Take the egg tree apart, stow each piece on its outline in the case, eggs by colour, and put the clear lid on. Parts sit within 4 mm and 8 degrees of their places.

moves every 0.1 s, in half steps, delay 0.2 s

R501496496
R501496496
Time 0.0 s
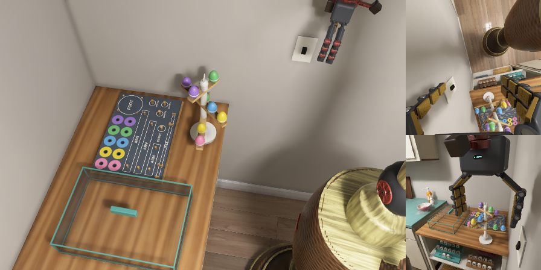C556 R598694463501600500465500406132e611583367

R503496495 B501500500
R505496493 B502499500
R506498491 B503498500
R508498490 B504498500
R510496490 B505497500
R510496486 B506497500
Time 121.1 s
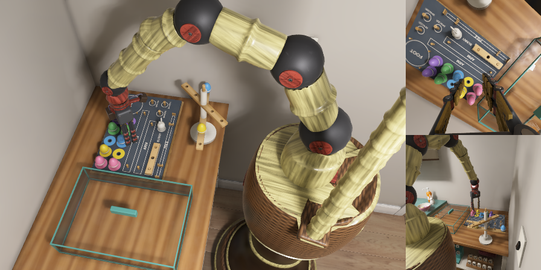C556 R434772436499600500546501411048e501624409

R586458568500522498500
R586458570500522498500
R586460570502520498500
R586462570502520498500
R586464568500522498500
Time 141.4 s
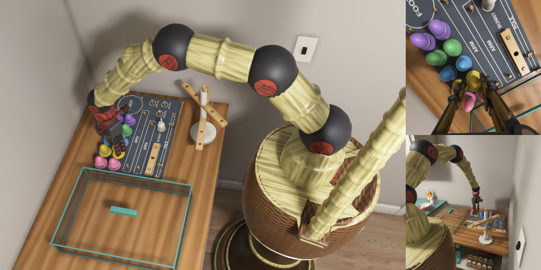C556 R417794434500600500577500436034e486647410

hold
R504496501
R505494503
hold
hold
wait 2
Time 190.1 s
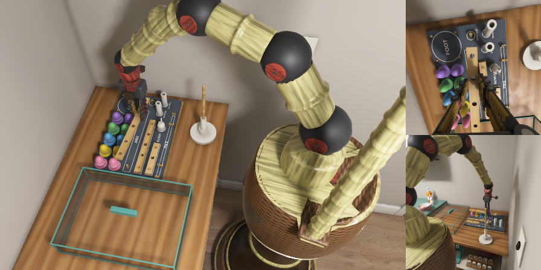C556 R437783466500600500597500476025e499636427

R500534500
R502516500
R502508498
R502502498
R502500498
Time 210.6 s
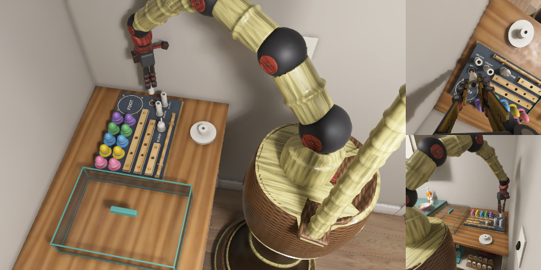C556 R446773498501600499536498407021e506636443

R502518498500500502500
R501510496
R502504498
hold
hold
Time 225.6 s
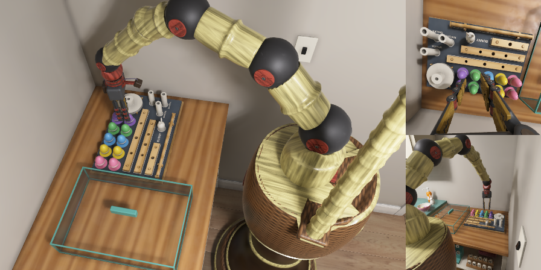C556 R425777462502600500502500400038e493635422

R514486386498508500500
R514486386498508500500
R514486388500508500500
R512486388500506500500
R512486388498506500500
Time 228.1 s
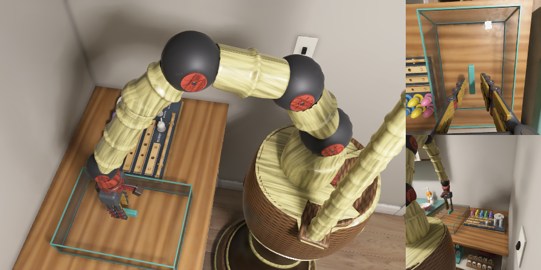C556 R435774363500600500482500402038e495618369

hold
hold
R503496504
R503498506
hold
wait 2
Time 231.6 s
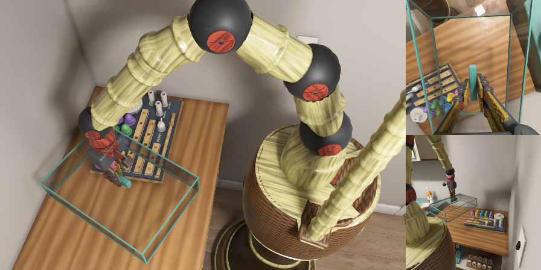C556 R434747380500600500443500418018e508603378

R504474587500538502500
R504480589502536500500
R504482589502536500500
R504486589500536500500
R506490588500536502500
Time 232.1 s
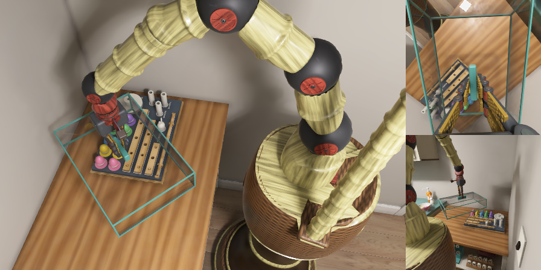C556 R434741403501600500418501443018e512601388

R504492591502536502500
R504492591502536500500
R504496589502536500500
R504500589502536502500
R506504588500536500500
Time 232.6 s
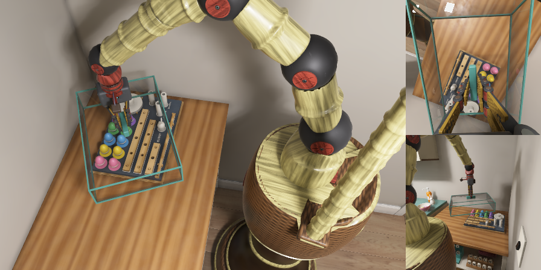C556 R435740424501600500404501472018e511603399

R504506589500536500500
R504516591502534500500
R504524591502530502500
R505536572502522502500
R503542552502512502500
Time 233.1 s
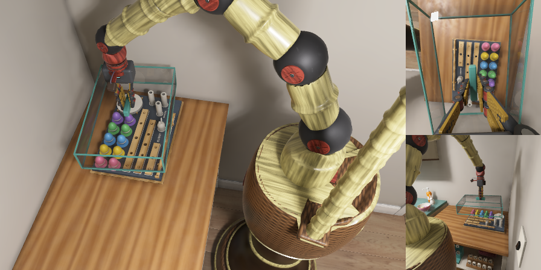C556 R435745450501600500400501509018e509609411

R502538524
R501526506
R503514495500500500500
R503506495
hold
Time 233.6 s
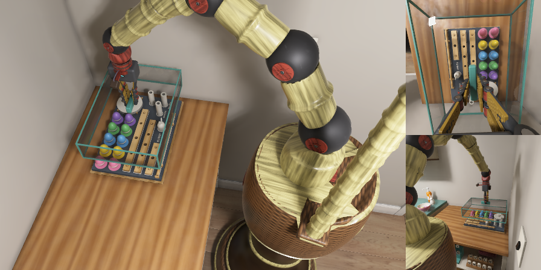C556 R435755460500600500401500517018e505616419

R502498500
hold
hold
hold
hold
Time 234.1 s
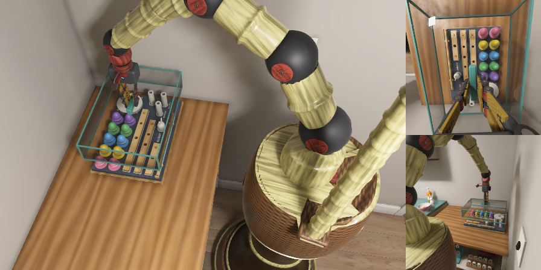C556 R435757460501600500401501517018e504618420

R504492497
hold
R502492498
R502492498
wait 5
R504498501
R504506501500500502500
R504518501
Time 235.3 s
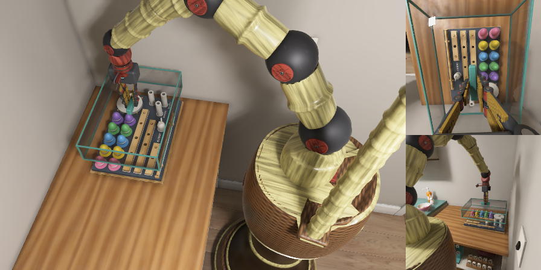C556 R435757459501600500401501517018e504618419

R504526501
R504538499
R502546500
R502552500
R502550500
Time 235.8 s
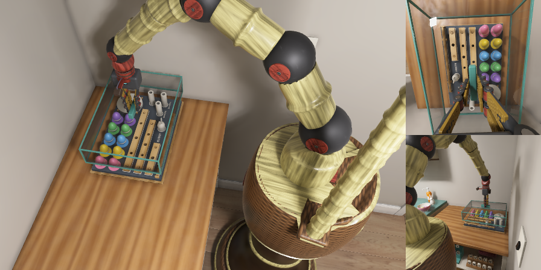C556 R436765460500600500401500517018e502621421

R504544499
R504534499
R502524500
R502514498
R502504498
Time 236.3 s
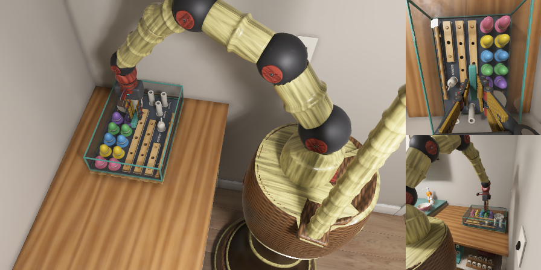C556 R436779460500600500401500517018e498630424

hold
hold
R504500499500500500514
hold
hold
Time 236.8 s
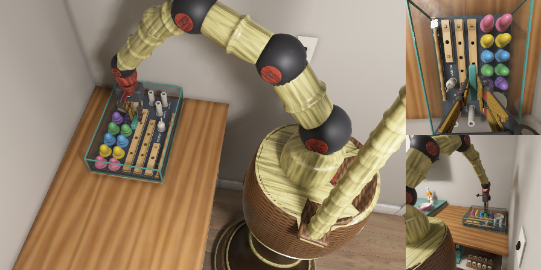C556 R435781460500600500401500517018e497632424

Re489504504
hold
hold
R502496498
hold
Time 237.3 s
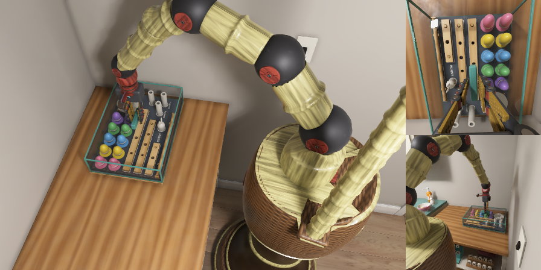C556 R436781460500600500401500517028e496632425

hold
hold
R502480500
R502460500500500500538
R502432500
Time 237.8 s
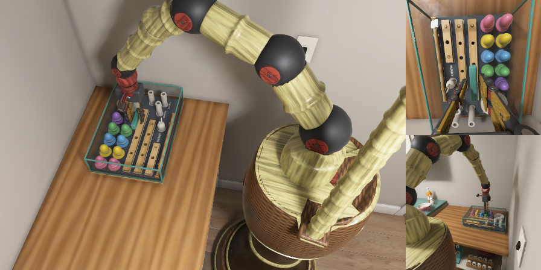C556 R436781460500600500401500517032e496632424

R504416499
R502408500
R502412500
R502430498
R500448500
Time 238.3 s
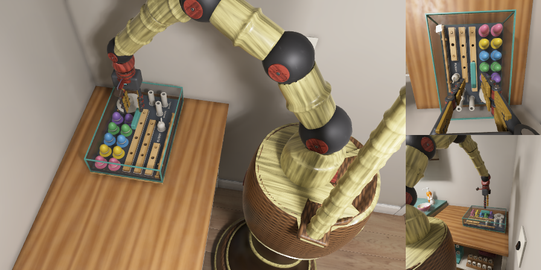C556 R436762460500600500401499517046e502621421

R500472500
hold
hold
hold
hold
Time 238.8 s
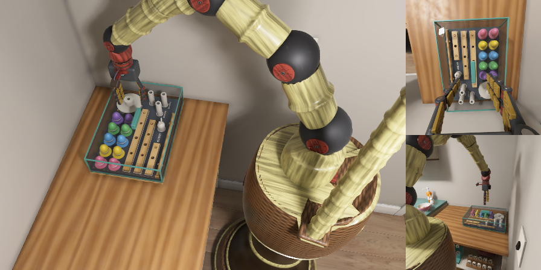C556 R435753460500600500401500517070e506616419

hold
hold
hold
hold
hold
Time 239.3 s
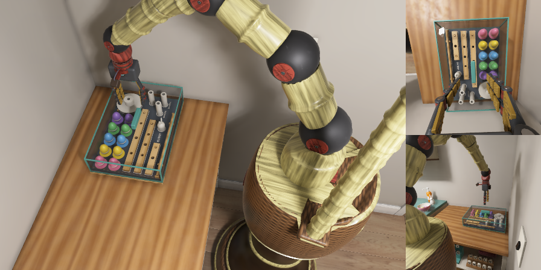C556 R436753460500600500401500517070e506616419

hold
hold
hold
hold
hold
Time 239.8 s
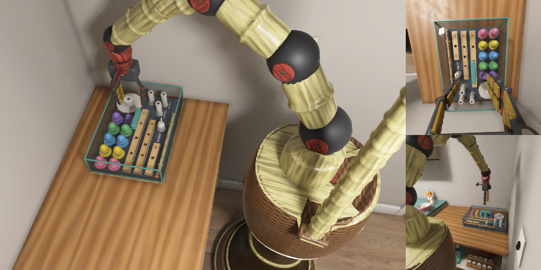C556 R436753460500600500401500517070e506616419

done
